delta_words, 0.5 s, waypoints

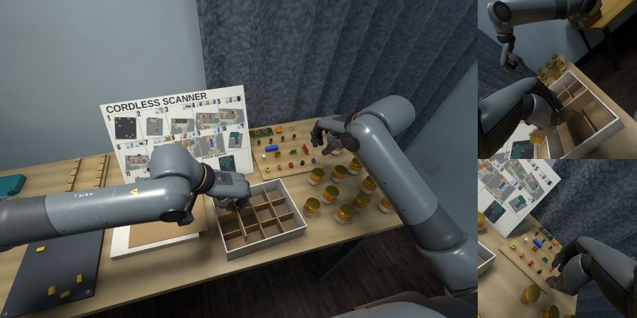R 244 447 453, 4 100 9, -36 -7 93, 18, tips 17 30 123, 25 64 124, 6 64 125, -13 40 67. L -8 490 279, 6 100 6, -96 8 -27, 0, tips 17 -40 123, 24 -54 125, 6 -54 124, -14 -42 56. Base. Camera 611, 0 74 67, 100 0 0

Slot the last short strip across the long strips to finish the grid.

R left 1 up 1 near 1 open 1t500500500i500500500m500500500r500500500 L right 4 down 2 away 1 tipaway 0 open 1t502486495i499508497m500507497r500500500 B500500500
